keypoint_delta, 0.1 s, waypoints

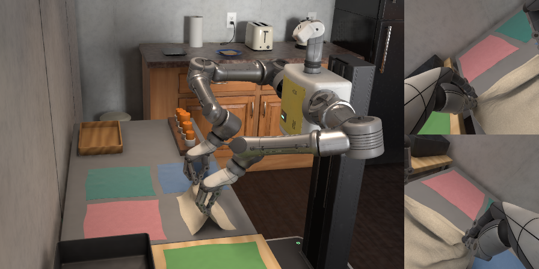R 1 772 1466, -1 100 0, -98 -1 -21, 0, tips 19 51 131, 27 55 136, 5 56 133, -11 51 132. L 51 773 1278, -1 100 0, 98 1 21, 0, tips 21 -61 131, 26 -74 136, 6 -68 132, -11 -69 131. Base. Camera 853, 1 38 93, 100 -3 0

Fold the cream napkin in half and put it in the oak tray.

R502474500496499501496499501t503526484i491475487m500493496r500501500 L500473500501500500501500500t503473482i496524492m500502499r500500500 B500500500
